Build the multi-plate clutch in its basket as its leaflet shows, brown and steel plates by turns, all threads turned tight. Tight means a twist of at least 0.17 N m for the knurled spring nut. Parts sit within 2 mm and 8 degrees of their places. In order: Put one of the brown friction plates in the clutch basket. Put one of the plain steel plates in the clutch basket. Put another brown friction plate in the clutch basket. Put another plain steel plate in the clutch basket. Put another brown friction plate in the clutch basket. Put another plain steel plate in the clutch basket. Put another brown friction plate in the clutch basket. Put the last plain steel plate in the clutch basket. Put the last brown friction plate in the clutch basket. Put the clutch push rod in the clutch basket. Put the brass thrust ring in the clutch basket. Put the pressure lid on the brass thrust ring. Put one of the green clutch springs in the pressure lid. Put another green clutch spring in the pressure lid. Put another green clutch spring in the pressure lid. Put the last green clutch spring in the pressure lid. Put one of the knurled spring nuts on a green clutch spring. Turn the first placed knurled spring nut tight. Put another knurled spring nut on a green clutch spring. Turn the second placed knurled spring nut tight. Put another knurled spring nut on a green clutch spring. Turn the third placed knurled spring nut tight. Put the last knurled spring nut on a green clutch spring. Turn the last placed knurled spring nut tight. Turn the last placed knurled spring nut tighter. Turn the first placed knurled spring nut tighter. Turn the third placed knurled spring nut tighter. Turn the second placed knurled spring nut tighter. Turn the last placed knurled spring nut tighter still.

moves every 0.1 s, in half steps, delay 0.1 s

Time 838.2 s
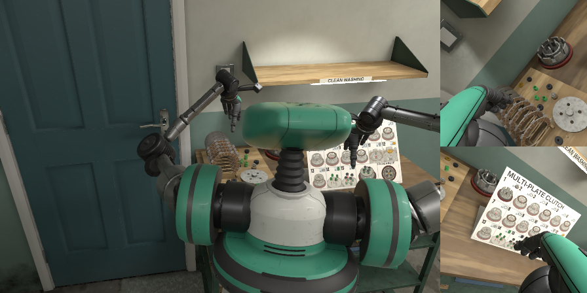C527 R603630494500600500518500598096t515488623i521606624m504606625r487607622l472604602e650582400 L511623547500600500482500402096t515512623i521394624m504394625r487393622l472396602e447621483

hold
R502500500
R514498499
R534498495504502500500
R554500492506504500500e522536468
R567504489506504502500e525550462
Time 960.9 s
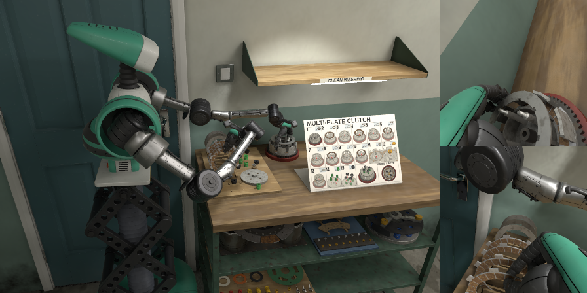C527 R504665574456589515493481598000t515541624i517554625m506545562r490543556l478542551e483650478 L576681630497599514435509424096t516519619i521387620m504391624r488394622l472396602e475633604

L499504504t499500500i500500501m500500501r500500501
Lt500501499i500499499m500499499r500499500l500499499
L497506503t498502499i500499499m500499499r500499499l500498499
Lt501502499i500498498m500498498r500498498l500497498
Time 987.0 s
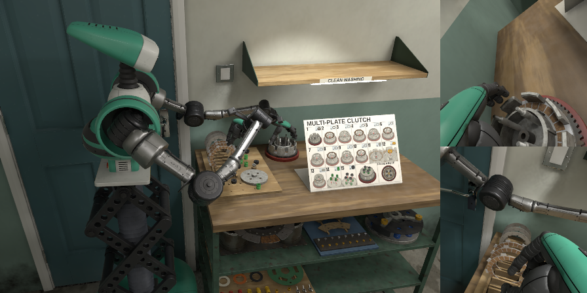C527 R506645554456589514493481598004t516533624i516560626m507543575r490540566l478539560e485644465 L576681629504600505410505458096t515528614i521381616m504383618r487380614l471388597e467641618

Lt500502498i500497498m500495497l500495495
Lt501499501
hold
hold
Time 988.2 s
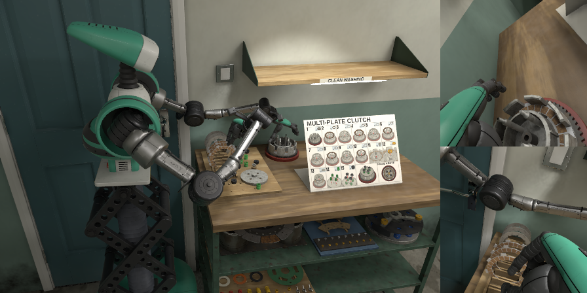C527 R506645554456589514493481598003t516534624i516560626m507543575r490540566l478539560e485644465 L576679629504600505410506458096t515533610i521373610m504373611r487372607l471379588e467641618

L508426465507496481500
L512426441515492469500
L516428419520488458500
L521426408522486452500e500520471
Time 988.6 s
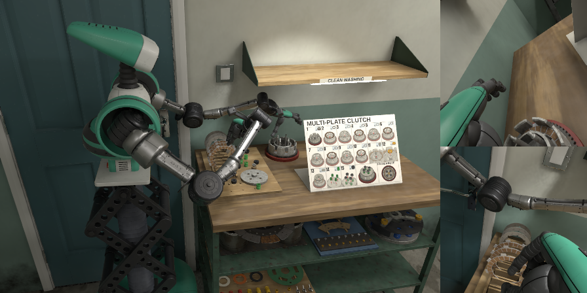C527 R506645554456589514493481598003t516534624i516560626m507543575r490540566l478539560e485644465 L579663621521597513414524455096t515534609i521373610m504372611r487372607l471379588e466643618

L523428403522484450500e509502475
L521430402522486452500e517492467
L514428404517496467500
R499500502 L505430406510506488500
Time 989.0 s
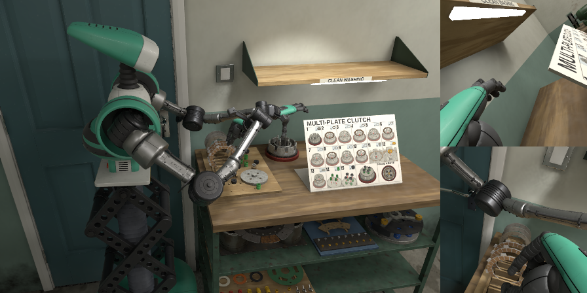C527 R506645554456589514493481598003t516534624i516560626m507543575r490540566l478539560e485644465 L584647601549581530433558454096t515534609i521373610m504372611r487372607l471379588e467644612

R496500513 L494426409501518513500
R494502529 L485428411493526531500
R489502561 L481426412490532543500
R486504589 L481426412490534545500e541418464
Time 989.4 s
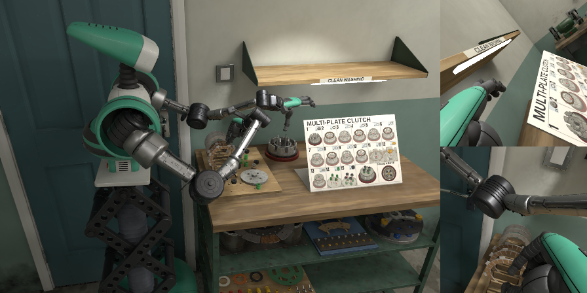C527 R506646558456589514493481598003t516534624i516560626m507543575r490540566l478539560e486644467 L582632582543587523421549463096t515534609i521373610m504372611r487372607l471379588e473638603

R482506609 L478424413488534544500e540396476
R482506617500500500500 L475422418487532540500e533386484
R479506619 L465416430485532533500e522394494
R480508617 L458412441482530526500e512404501
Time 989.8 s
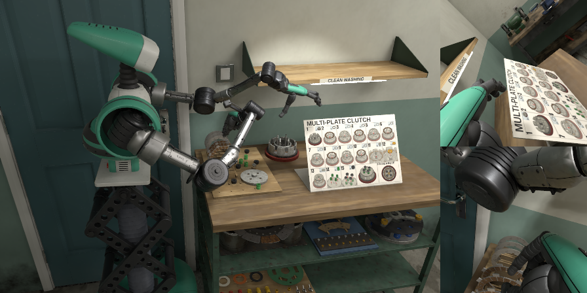C527 R502647581455588514493481598003t516534624i516560626m507543575r490540566l478539560e489643483 L577617563519598508404520482096t515534609i521373610m504372611r487372607l471379588e481618597

R481512607 L454408448478530521500e504414509
R483518597e497480570 L451406451476528518500e499416510
R486530579e501478550 L451408453476528518500e494416507
R489538561e505476535 L451408453476528518500e488414497
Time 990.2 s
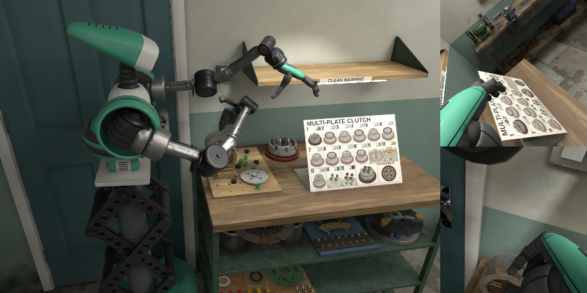C527 R499650602455588514493481598003t516534624i516560626m507543575r490540566l478539560e489639500 L566598551504600491400504502096t515534609i521373610m504372611r487372607l471379588e482599598

R494536544e504478522 L453410454477528516500e485416487
R495528532e504482516 L457416455479526515500e481420478
R497514518e504486507 L466434466482520512500e482436476
R498506508e504490501 L477456477487512509500e484456481
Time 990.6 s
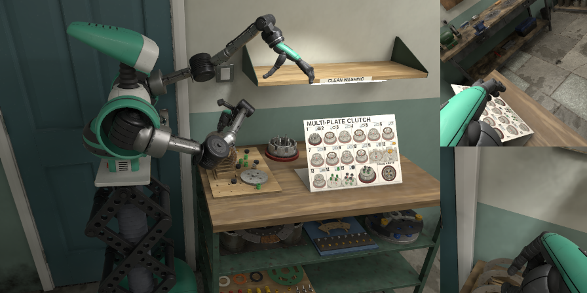C527 R498657611455588514493481598003t516534624i516560626m507543575r490540566l478539560e490634506 L556580541489597478403494522096t515534609i521373610m504372611r487372607l471379588e479582595

L491478489495506505500
hold
hold
hold
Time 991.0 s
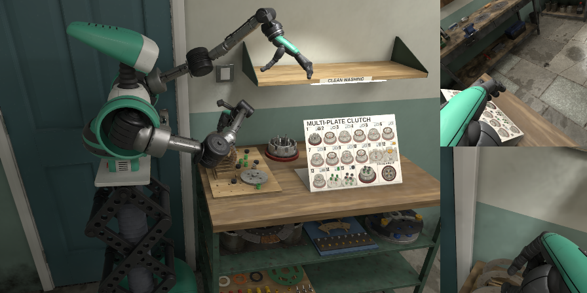C527 R497657612455588514494481598003t516534624i516560626m507543575r490540566l478539560e490633506 L554576539485596475404492526096t515534609i521373610m504372611r487372607l471379588e477576592

hold
hold
R500512500e504494499
R499524502499498498500e504490499
R501532502e504492499
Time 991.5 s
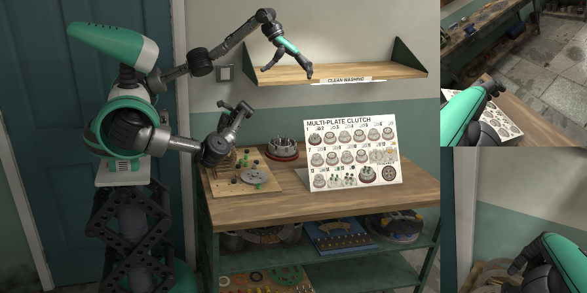C527 R497659612455588514493481598003t516534624i516560626m507543575r490540566l478539560e490632506 L554576539485596475404492526096t515534609i521373610m504372611r487372607l471379588e477576592

R499534502e505494497
R500532500e503498497
R500522500e501498498
R500512500e501498498
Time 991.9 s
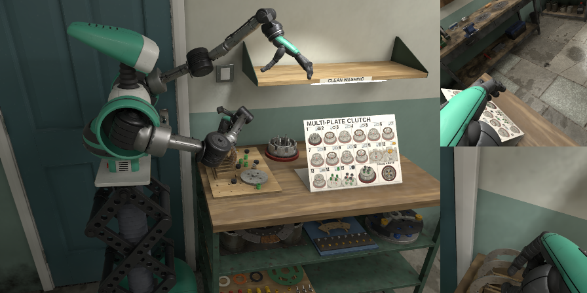C527 R497665612456589514493481598003t516534624i516560626m507543575r490540566l478539560e491631505 L554576539485596475404492526096t515534609i521373610m504372611r487372607l471379588e477576592

L498500499
hold
hold
Rt499502500i500497500
Rt499504500i500495500
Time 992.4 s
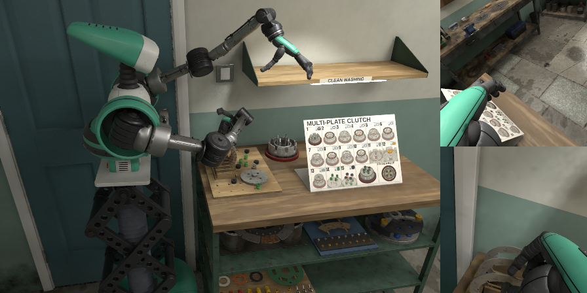C527 R498667612456589514493481598003t516534624i516560626m507543575r490540566l478539560e491631505 L554576539485596475404492526096t515534609i521373610m504372611r487372607l471379588e477576593

Rt500504500i501495500
Rt500504500i501494500
Rt500504500i501495500
Rt500504500i500496499
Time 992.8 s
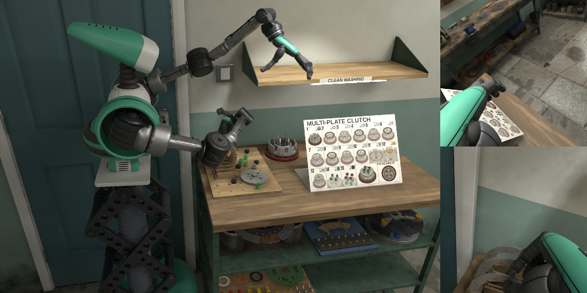C527 R498667612456589514493481598000t515538624i516555626m507543574r490540566l478539560e491631505 L554576539485596475404492526096t515534609i521373610m504372611r487372607l471379588e477576593

Rt500502499i500496498
Rt501506497i501492497m500500498r500500499l501501499
Rt501511496i502488496m500500497r500500497l501500497
Rt501512496i502487496m500500497l501500497
